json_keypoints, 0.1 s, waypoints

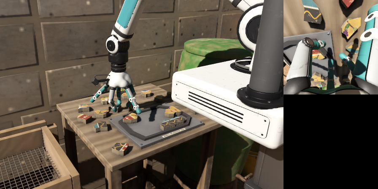R 536 157 64, -1 0 -100, 46 -89 0, 54, tips 0 -35 146, 112 -36 129, 21 28 147, -21 28 147, -109 -35 133. Base. Camera -282 618 488, 76 -53 -37, -57 -82 1
{"arm": {"points": [537.2, 157.1, 184.0, 519.0, 189.5, 64.0, 553.5, 123.7, 64.0], "thumb": [0.0, -35.1, 146.3], "index": [112.4, -36.4, 129.5], "middle": [20.9, 28.3, 146.7], "ring": [-20.8, 28.4, 146.6], "little": [-108.9, -34.9, 132.9]}, "base": [0.0, 0.0, 0.000]}

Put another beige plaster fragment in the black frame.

{"arm": {"points": [600.6, 214.6, 173.8, 567.1, 231.4, 53.8, 633.9, 198.3, 53.7], "thumb": [0.0, -34.9, 146.3], "index": [112.6, -36.5, 129.2], "middle": [20.9, 28.2, 146.6], "ring": [-20.3, 27.9, 146.6], "little": [-112.6, -36.0, 129.2]}, "base": [-0.3, 0.2, 0.000]}
